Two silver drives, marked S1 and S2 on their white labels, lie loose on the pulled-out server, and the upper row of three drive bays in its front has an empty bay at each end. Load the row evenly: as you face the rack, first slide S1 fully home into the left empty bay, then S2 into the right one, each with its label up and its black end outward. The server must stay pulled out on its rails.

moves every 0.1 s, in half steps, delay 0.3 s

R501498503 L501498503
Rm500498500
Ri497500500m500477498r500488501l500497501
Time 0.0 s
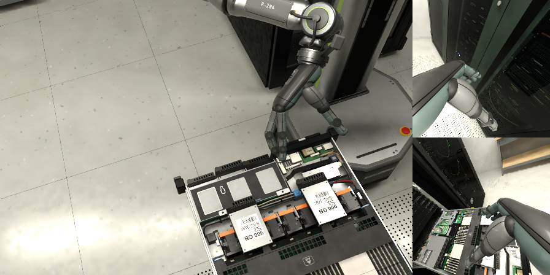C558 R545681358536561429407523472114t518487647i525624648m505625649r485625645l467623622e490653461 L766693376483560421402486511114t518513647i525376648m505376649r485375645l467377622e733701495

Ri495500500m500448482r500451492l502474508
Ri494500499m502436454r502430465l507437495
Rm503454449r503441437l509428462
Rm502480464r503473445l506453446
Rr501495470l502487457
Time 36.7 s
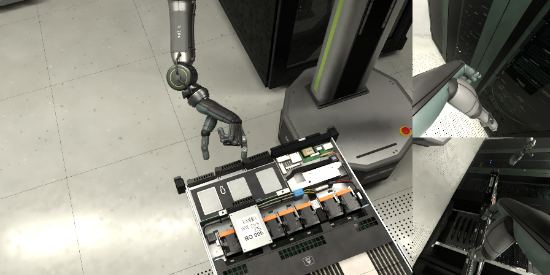C558 R500744386498557418600500498059t517504648i518610649m507552588r488548578l474546571e483652486 L766711376483560422402486511114t518513647i525376648m505376649r485375645l467377622e733719495

hold
Ri500493500
R499496506t500499501
R497494521t500496500i500496501
R493484532
R493456532i500501501
R497424516500498500500i500504500
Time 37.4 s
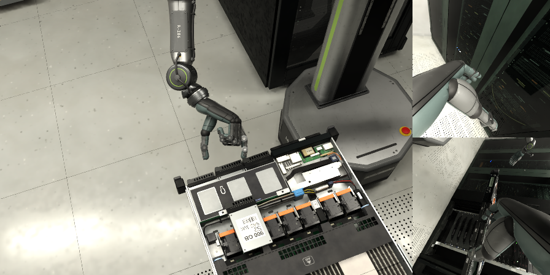C558 R499744386498557418600500498060t517503648i518610648m507552588r488548578l474546571e483652486 L766711376483560422402486511114t518513647i525376648m505376649r485375645l467377622e733719495

R504406482500494500500
R513406444502488501500
R522428408502480501500i500501500
R526452384504476500500
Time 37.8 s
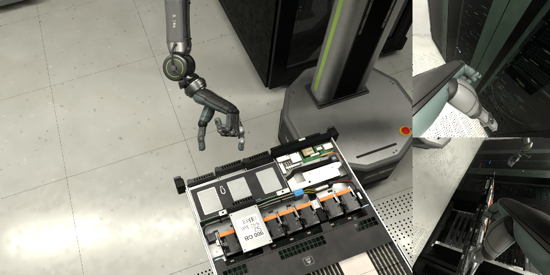C558 R498737390499557418600500498063t517500648i518609649m507552588r488548578l474546571e480644488 L766711377483560421402486511114t518513647i525376648m505376649r485375645l467377622e733719495

R528470372504472500500
R529480370504472500500
R528484376504472502500
R527488387504476502500
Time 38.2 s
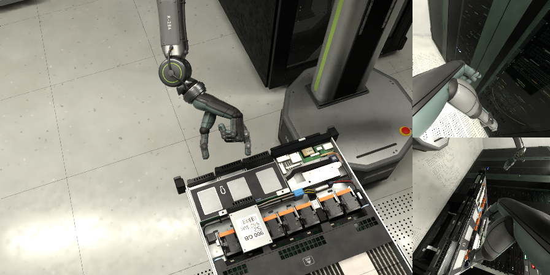C558 R502726375507559420600500509063t517500648i518611649m507552588r488548578l474546571e476633476 L766711376483560422402486511114t518513647i525376648m505376649r485375645l467377622e733719495

R523488405504480502500
R520490421504484502500
R516492439502486501500
R513494455502490501500
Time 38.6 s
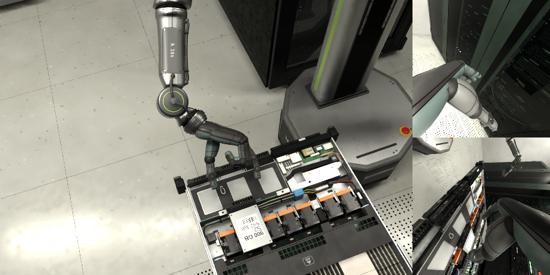C558 R507724356519560423597500524063t517500648i518611649m507552588r488548578l474546571e479644460 L766711376483560422402486511114t518513647i525376648m505376649r485375645l467377622e733719495

R508494473
R504494487
hold
hold
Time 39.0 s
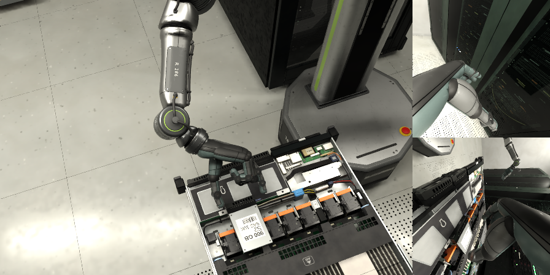C558 R509723346525562425595500532063t517500648i518611649m507552588r488548578l474546571e483652450 L766711376483560422402486511114t518513647i525376648m505376649r485375645l467377622e733719495

hold
R504512491
R509528482
R512546470
R512556466
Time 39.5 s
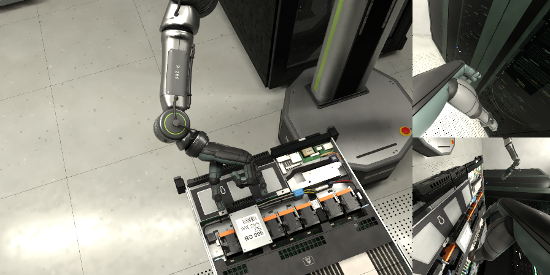C558 R509723344525562426595500532063t517500648i518611649m507552588r488548578l474546571e484653448 L766711377483560422402486511114t518513647i525376648m505376649r485375645l467377622e733719495

R513558468
R512552475
R509542482501500503500
R505532489
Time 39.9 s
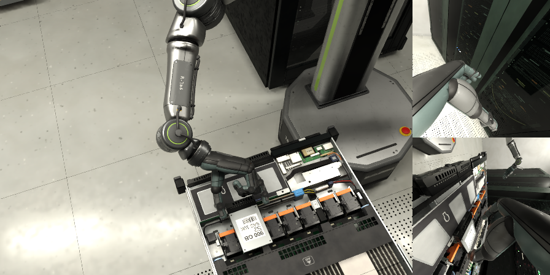C558 R511729340525562426595500532063t517500648i518611649m507552588r488548578l474546571e488661444 L766711376483560422402486511114t518513647i525376648m505376649r485375645l467377622e733719495

R504520495
hold
hold
hold
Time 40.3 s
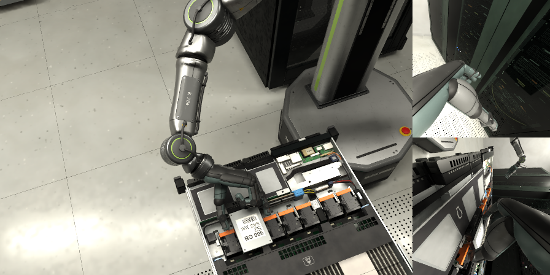C558 R512737336525562426595500532063t517500648i518611649m507552588r488548578l474546571e494669438 L766711376483560422402486511114t518513647i525376648m505376649r485375645l467377622e733719495

hold
Rt500506501i500497500
Rt500509501i500493500
Rt500512500i500491500
Rt500510500i500490500
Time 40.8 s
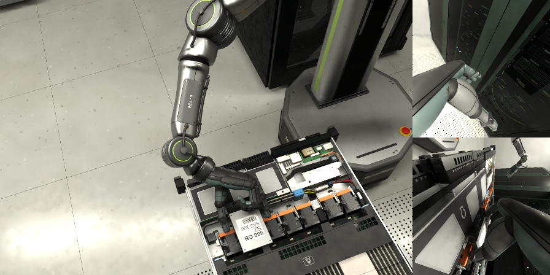C558 R512739336525562426595500532063t517500648i518611649m507552588r488548578l474546571e495670438 L766711377483560422402486511114t518513647i525376648m505376649r485375645l467377622e733719495

Rt500498500i500490500
Rt501504500i501493500
Rt502521499i502480499m500500497r500501498l501501498
Rt503539494i503469495m500500496r500500496l501501497
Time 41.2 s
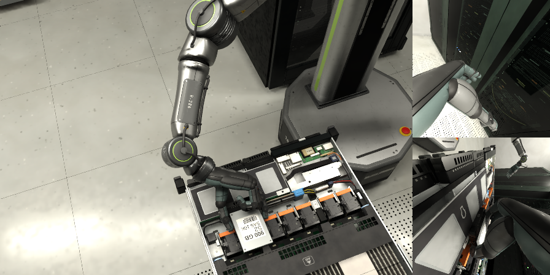C558 R512739336525562426595500532049t517510648i518603649m507552588r488548578l474546571e495670438 L766711376483560422402486511114t518513647i525376648m505376649r485375645l467377622e733719495

Rt502542492i503464493
Rt503543491i504461492m500500496r500500497l501501497
Rm500500496r500500497l501501497
Rt503541492i504460492m500500496r500500497
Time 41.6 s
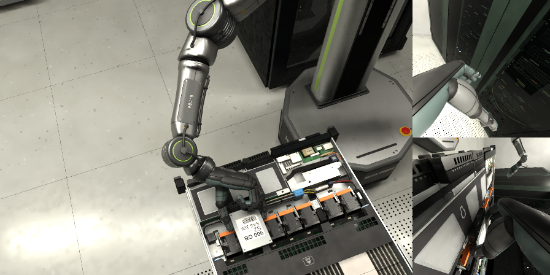C558 R512739336525562426595500532047t518511648i518600649m507552585r488548575l475547568e495670438 L766711376483560422402486511114t518513647i525376648m505376649r485375645l467377622e733719495

Rm500500496r500501497l500500497
Rm500500496r500501497
Rr499501497l500500497
R501488503m500501497r499501497
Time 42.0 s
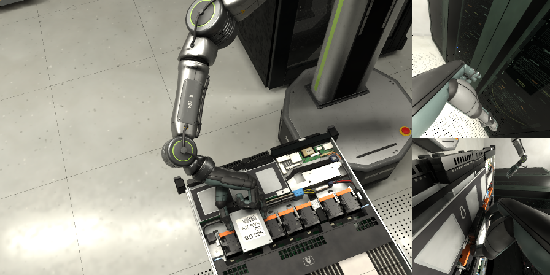C558 R512739336525562426595500532047t518511648i518600649m507552581r489548572l475548565e495670438 L766711376483560422402486511114t518513647i525376648m505376649r485375645l467377622e733719495

R498474504
R494452513m500501498r500501498l500501499
R485434526
R469432552498502499500
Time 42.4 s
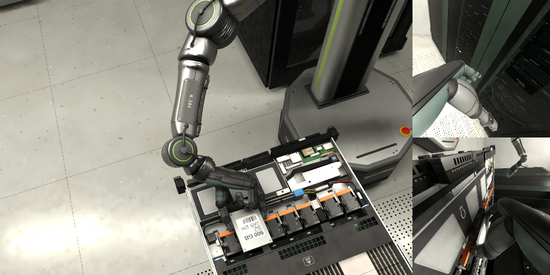C558 R512738336525562426595500532047t518511648i519600649m507553576r488549568l475548562e495669438 L766711376483560422402486511114t518513647i525376648m505376649r485375645l467377622e733719495

R453448580r500502499l500501499
R438468603496502498500
R430484615496504498500
R425492619
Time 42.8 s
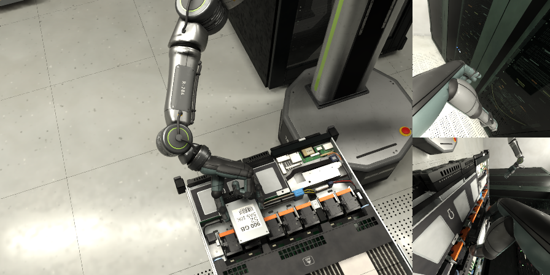C558 R509729341524562426595501531048t518511648i519600649m507553575r488550567l474549561e489662443 L766711376483560422402486511114t518513647i525376648m505376649r485375645l467377622e733719495

R424496621496504498500
R424496621
R424496621498504499500
R424496621498504499500
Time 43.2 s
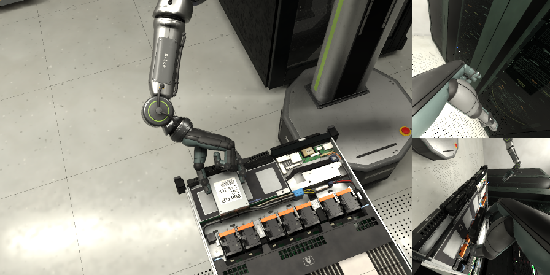C558 R498727359523561424596500530048t518511648i519600649m507553575r488551566l474550560e482650455 L766711377483560421402486511114t518513647i525376648m505376649r485375645l467377622e733719495

R424498621497504501500
R427506616
R433518608498504499500
R448538586
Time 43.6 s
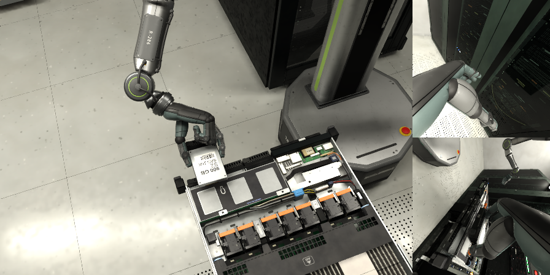C558 R485727378522560423596500528048t518511648i519600649m507553575r488551566l474550560e478642466 L766711376483560422402486511114t518513647i525376648m505376649r485375645l467377622e733719495

R466560557498502499500
R487568527
R504564500
R514546485
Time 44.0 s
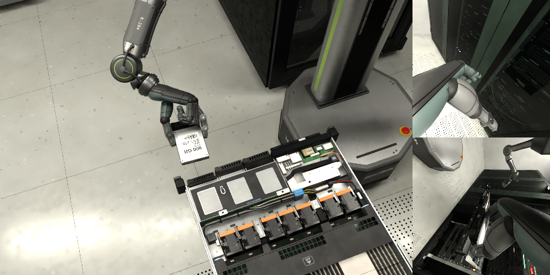C558 R474731394521559422597500526048t518511648i519600649m507553575r488551566l474550560e478641474 L766711377483560421402486511114t518513647i525376648m505376649r485375645l467377622e733719495

R515526478
R513510482
hold
R506498496
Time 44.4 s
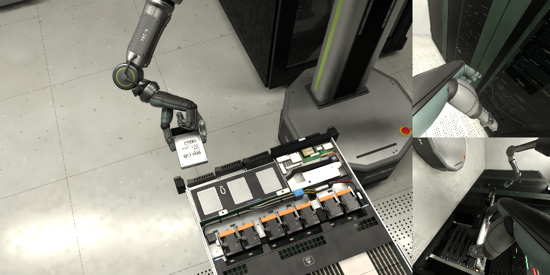C558 R474741394521559422597500526048t518511648i519600649m507553575r488551566l474550560e482653473 L766711376483560422402486511114t518513647i525376648m505376649r485375645l467377622e733719495

hold
hold
hold
hold
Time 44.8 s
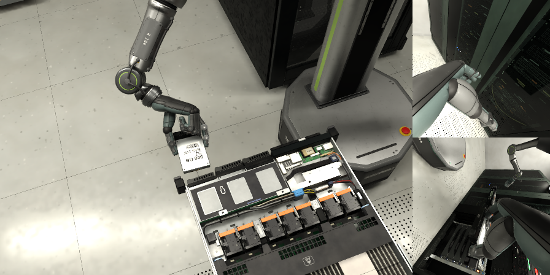C558 R476742392521559422597500526048t518511648i519600649m507553575r488551566l474550560e483655472 L766711376483560422402486511114t518513647i525376648m505376649r485375645l467377622e733719495

R503498499
R503498493
R505500489
R505500489
R507500490
R507500490
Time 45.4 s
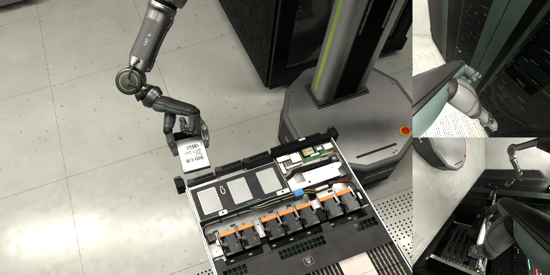C558 R476742391521559422597500526048t518511648i519600649m507553575r488551566l474550560e483655471 L766711377483560422402486511114t518513647i525376648m505376649r485375645l467377622e733719495

R508500488
R508498488
R508498488
R508496488
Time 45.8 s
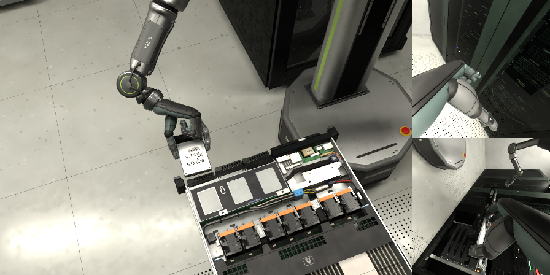C558 R476743389521559422597500526048t518511648i519600649m507553575r488551566l474550560e483656470 L766711376483560422402486511114t518513647i525376648m505376649r485375645l467377622e733719495

R508496488
R508496488
R505496489
R505496489
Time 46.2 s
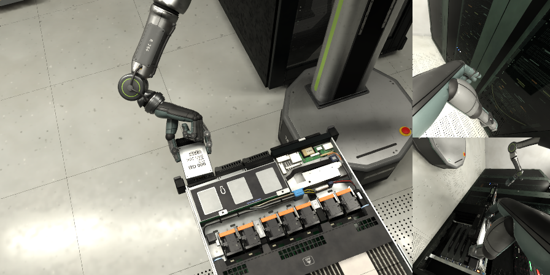C558 R478743387521559422597500526048t518511648i519600649m507553575r488551566l474550560e484657469 L766711376483560422402486511114t518513647i525376648m505376649r485375645l467377622e733719495

R505496489
R507496490
R506496492
R505496494
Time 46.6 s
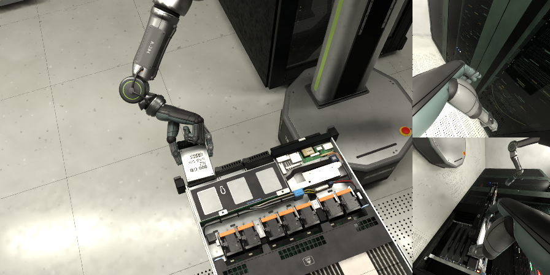C558 R478743385521559422597500526048t518511648i519600649m507553575r488551566l474550560e484658467 L766711376483560422402486511114t518513647i525376648m505376649r485375645l467377622e733719495

R504496495
R505496498
R505496498
R505496498t504542491
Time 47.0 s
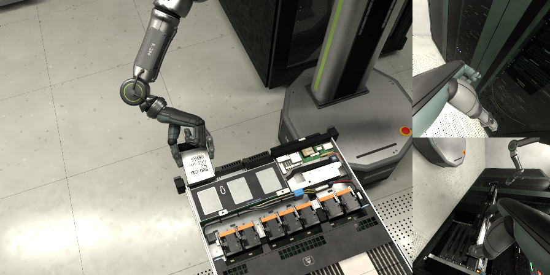C558 R479743383521559422597500526048t518511648i519600649m507553575r488551566l474550560e484658467 L766711376483560422402486511114t518513647i525376648m505376649r485375645l467377622e733719495

R504500495
R503502493500498500500
R502502492500496500500t502541492
R501500489500494500500
